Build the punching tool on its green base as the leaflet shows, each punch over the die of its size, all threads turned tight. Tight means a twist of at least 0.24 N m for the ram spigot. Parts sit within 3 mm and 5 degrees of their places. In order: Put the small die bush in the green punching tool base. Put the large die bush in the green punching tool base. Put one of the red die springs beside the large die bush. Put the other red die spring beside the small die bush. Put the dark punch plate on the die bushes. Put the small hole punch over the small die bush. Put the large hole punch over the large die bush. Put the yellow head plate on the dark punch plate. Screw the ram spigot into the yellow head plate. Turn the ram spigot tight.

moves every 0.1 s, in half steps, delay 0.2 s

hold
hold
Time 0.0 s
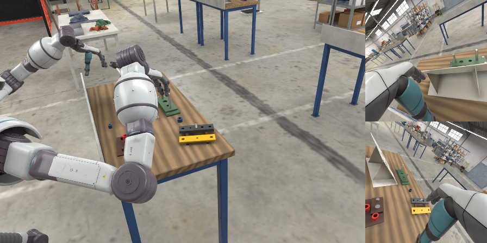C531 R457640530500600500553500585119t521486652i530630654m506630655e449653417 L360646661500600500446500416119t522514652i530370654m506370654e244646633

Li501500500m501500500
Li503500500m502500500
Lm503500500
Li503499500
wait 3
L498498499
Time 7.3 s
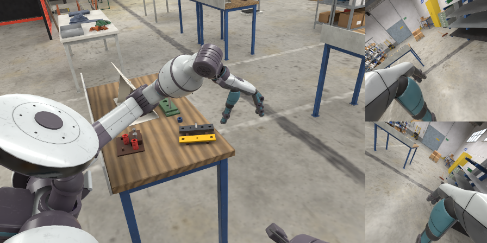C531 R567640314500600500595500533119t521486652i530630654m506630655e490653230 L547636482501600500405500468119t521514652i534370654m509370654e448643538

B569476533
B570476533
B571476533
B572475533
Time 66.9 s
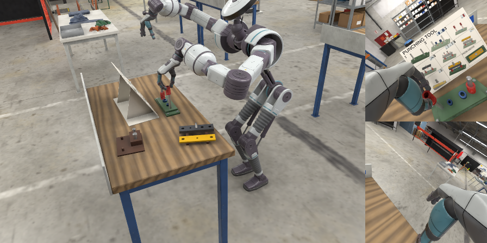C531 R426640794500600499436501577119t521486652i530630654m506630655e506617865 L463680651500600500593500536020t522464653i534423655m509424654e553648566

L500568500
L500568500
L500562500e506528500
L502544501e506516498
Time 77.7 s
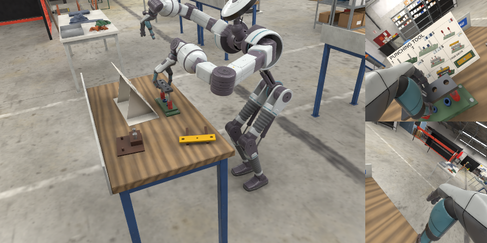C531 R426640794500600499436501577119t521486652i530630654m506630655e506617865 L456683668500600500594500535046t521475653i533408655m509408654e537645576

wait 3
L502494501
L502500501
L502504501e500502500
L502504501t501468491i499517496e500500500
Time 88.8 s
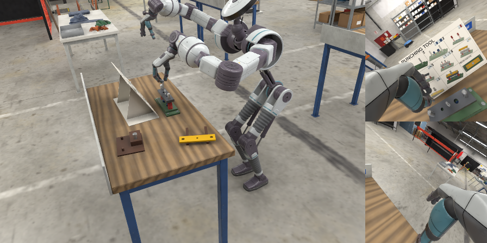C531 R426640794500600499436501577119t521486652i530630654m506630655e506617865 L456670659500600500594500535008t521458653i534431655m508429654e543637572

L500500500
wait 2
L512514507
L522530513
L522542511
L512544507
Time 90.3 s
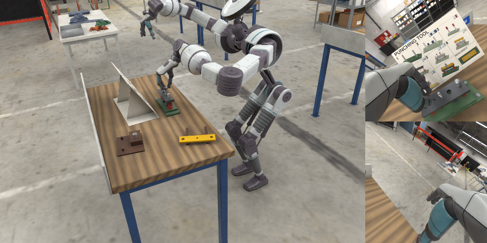C531 R426640794500600499436501577119t521486652i530630654m506630655e506617865 L460683661500600500593500535008t521458653i534431655m508429654e544644571

hold
hold
hold
L500512500
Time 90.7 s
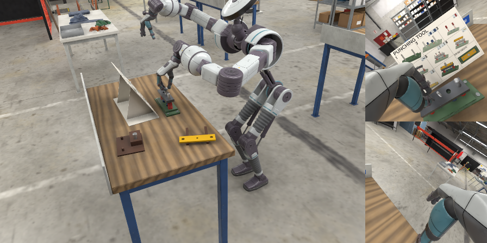C531 R426640794500600499436501577119t521486652i530630654m506630655e506617865 L460684661500600500594500535008t521458653i534431655m508429655e544645571

L498526499
L498534499
L498536501
L500532500
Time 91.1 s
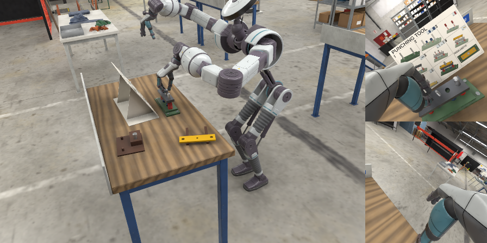C531 R426640794500600499436501577119t521486652i530630654m506630655e506617865 L460690661500600500594500535008t521458653i534431655m508429655e544647571

L500526500e502508499
L500514500
hold
hold
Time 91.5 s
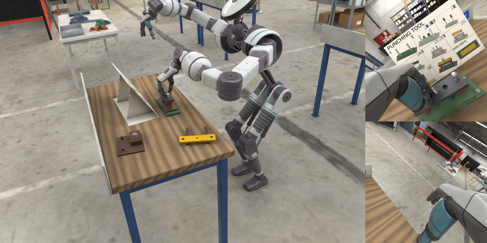C531 R426640794500600499436501577119t521486652i530630654m506630655e506617865 L460694661500600500594500535008t521458653i534431655m508429655e544650571

L500498500t501493498i499505498m500502499
Lt500498500i500502500m500501500
L500498500t500501500i500499500m500499500
hold
Lt500501500i500499500m500499500
L500496500t500499500i500501500m500501500
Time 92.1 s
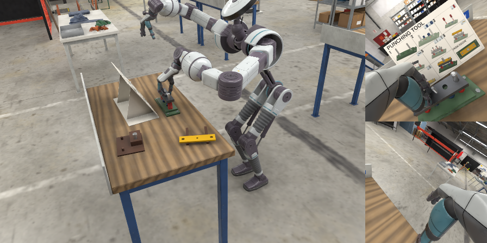C531 R426640794500600499436501577119t521486652i530630654m506630655e506617865 L460694661500600500594500535010t521459653i534430656m508429655e544650571

L500480500t500501500i500499500m500499500
L499458498t500504500i499495500m500495500
L496438485t500508500i500487500m500491500
L491430467t500510500i500486500m500489500e519462486
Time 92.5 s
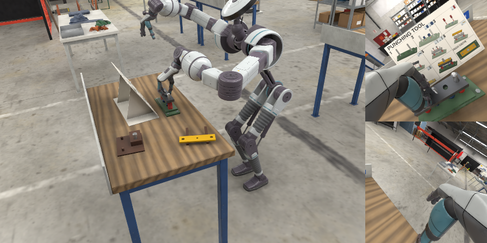C531 R426640794500600499436501577119t521486652i530630654m506630655e506617865 L460691661500600500594500535011t521460653i534429656m508428655e544648571

L487452437i500490499m500491500e537474477
L479480410i500496499e552492471
L472506398t501500500e556508470
L467516395e555510472
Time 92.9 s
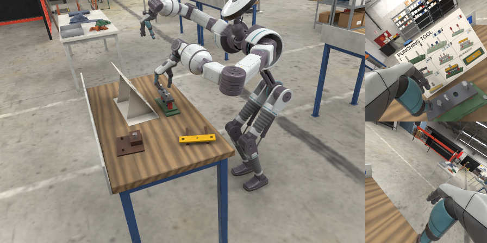C531 R426640794500600499436501577119t521486652i530630654m506630655e506617865 L456680648500600500594500535034t521470653i534415655m509415655e551643566

L465524398
L462522400
L459524403
L456522402e521508492
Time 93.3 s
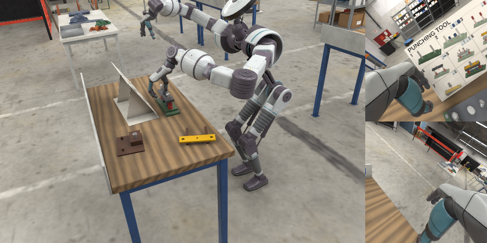C531 R426640794500600499436501577119t521486652i530630654m506630655e506617865 L448683626500600500594500535034t522469653i534415655m509415655e561646561

L456522400e517506493
L456522402e513508494
L455524405e504510499
L453520405
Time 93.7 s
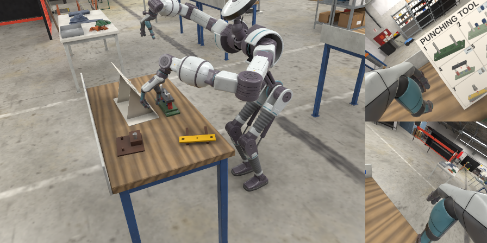C531 R426640794500600499436501577119t521486652i530630654m506630655e506618865 L439688605501600500594499535034t522469653i534415655m509415655e565648560

L452520403
L453524405
L454522409
L458520414498500501500e477500508
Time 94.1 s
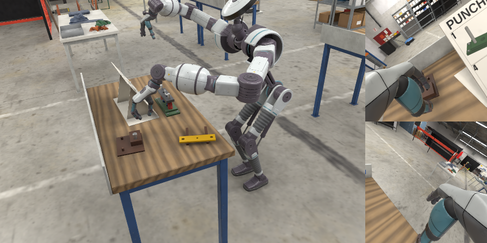C531 R426640794500600499436501577119t521486652i530630654m506630655e506617865 L429692587500600501594499535034t522469653i534415655m509415655e563650561

L469514434e483498507
L478508458
L488502480
hold
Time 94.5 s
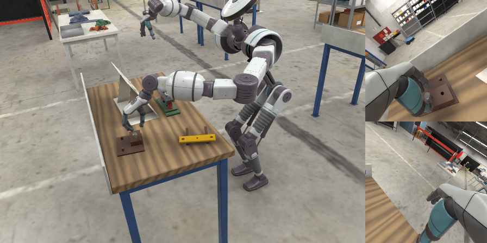C531 R426640794500600499436501577119t521486652i530630654m506630655e506617865 L421696570501600500594499535034t522469653i534415655m509415655e559651562

hold
hold
hold
L500516500501500502500
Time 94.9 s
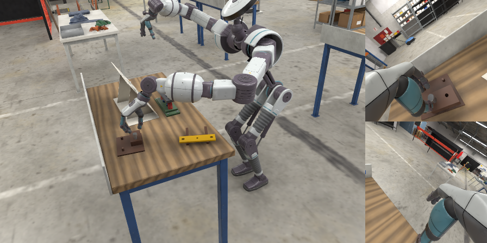C531 R426640794500600499436501577119t521486652i530630654m506630655e506617865 L420696569500600500594500535034t522469653i534415655m509415655e559651563

L502532499
L501538498501498502500
L499530498
L500518500
